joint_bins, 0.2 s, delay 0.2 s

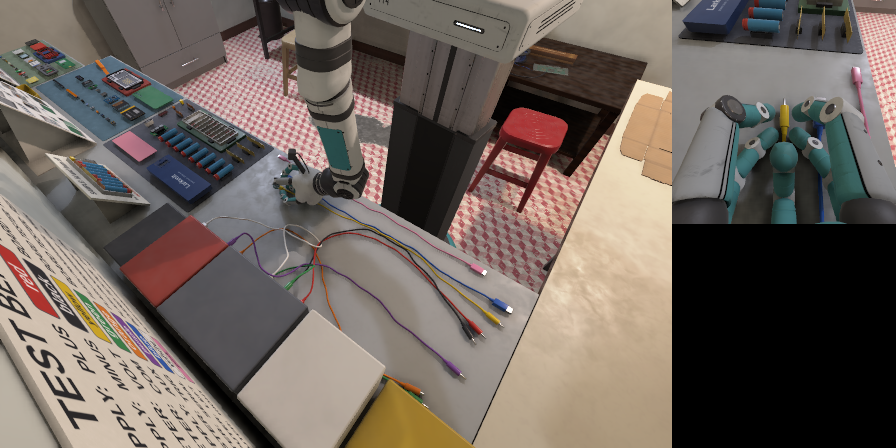R joints -8 89 105 74 -60 161, 403 -163 15, 22 -81 -54, -68 27 -68, 27, tips 0 -29 147, 26 -9 146, 8 11 147, 12 -17 93, -13 -5 147. Torso joints 940. Base. Camera 717 393 669, -40 -44 -80, -72 70 -3

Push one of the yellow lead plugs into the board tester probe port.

128 128 127 128 128 128 44 128 128 128 128 128 128 127 130 128 128 128 128 127 129 128 128 128 128 128
